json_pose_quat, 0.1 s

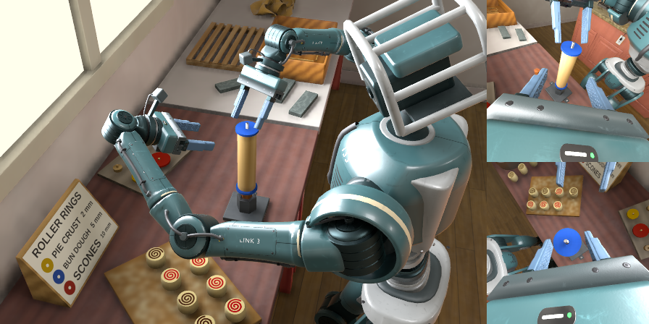R 412 -104 1154, 15 59 -79, 97 -24 0, 62. L 485 -3 1146, -55 -72 -43, -79 61 1, 75. Base. Camera -38 861 1917, 33 -69 -65, -90 -43 0
{"right": {"position": [0.412, -0.104, 1.154], "rotation": [0.197, -0.744, -0.586, -0.254], "gripper": 0.062}, "left": {"position": [0.485, -0.003, 1.146], "rotation": [0.482, 0.377, -0.756, 0.233], "gripper": 0.075}, "base": [0.000, 0.000, 0.000]}

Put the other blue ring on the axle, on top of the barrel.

{"right": {"position": [0.425, -0.130, 1.144], "rotation": [0.153, -0.763, -0.596, -0.198], "gripper": 0.055}}
